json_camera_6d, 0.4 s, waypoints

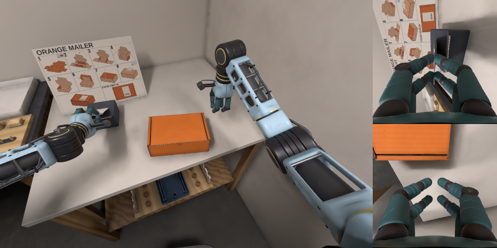R 126 -67 638, -1 62 78, -12 -78 62, 9, tips 18 -12 131, 19 12 131, -19 12 131, -19 -12 131. L -358 -29 610, -21 -37 90, 10 91 40, 0, tips 18 4 130, 19 -7 131, -19 -7 130, -19 4 130. Base. Head -6 48. Camera 565, 0 -67 -75
{"right": {"position": [0.126, -0.067, 0.638], "rotation": [-0.992, 0.094, -0.082, -0.125, -0.776, 0.618], "gripper": 0.009, "thumb": [0.018, -0.012, 0.131], "index": [0.019, 0.012, 0.131], "middle": [-0.019, 0.012, 0.131], "ring": [-0.019, -0.012, 0.131]}, "left": {"position": [-0.358, -0.029, 0.610], "rotation": [0.972, -0.176, 0.156, 0.101, 0.911, 0.400], "gripper": 0.000, "thumb": [0.018, 0.004, 0.130], "index": [0.019, -0.007, 0.131], "middle": [-0.019, -0.007, 0.130], "ring": [-0.019, 0.004, 0.130]}, "base": [0.000, 0.000, 0.000], "head": [-0.099, 0.839]}

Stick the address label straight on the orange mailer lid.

{"right": {"position": [0.126, -0.067, 0.638], "rotation": [-0.992, 0.093, -0.083, -0.125, -0.776, 0.618], "gripper": 0.008, "thumb": [0.018, -0.013, 0.131], "index": [0.019, 0.012, 0.131], "middle": [-0.019, 0.012, 0.131], "ring": [-0.019, -0.013, 0.131]}, "left": {"position": [-0.357, -0.049, 0.579], "rotation": [0.969, -0.183, 0.165, 0.105, 0.914, 0.393], "gripper": 0.000, "thumb": [0.018, -0.003, 0.127], "index": [0.019, 0.005, 0.125], "middle": [-0.019, 0.004, 0.125], "ring": [-0.019, -0.005, 0.125]}, "base": [0.000, 0.000, 0.000], "head": [-0.100, 0.838]}
